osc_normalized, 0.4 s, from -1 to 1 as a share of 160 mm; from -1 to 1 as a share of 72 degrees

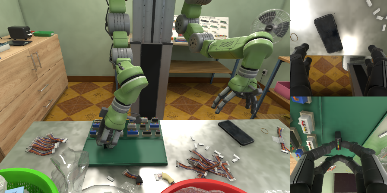R 577 -212 49, 8 -40 -91, 98 20 0, 8, tips 18 -11 145, 18 13 146, -18 5 145, -18 -4 146. L 467 302 117, 0 0 -100, 0 -100 0, 126, tips 18 74 147, 18 -74 147, -18 -74 147, -18 74 147. Base. Camera 998 -104 490, -85 6 -51, 5 100 4

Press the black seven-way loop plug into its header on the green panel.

[-0.009, -0.006, 0.155, 0.000, 0.001, 0.041, 1.00, 0.000, 0.000, 0.000, 0.000, 0.000, 0.000, 0.000, 0.000, 0.000, 0.000, 0.000, 0.000, 0.000, 0.000, 0.000, 0.000, 0.000, 0.000, -1.00, 0.000, 0.000, 0.000, 0.000, 0.000, 0.000, 0.000, 0.000, 0.000, 0.000, 0.000, 0.000, 0.000, 0.000, 0.000]
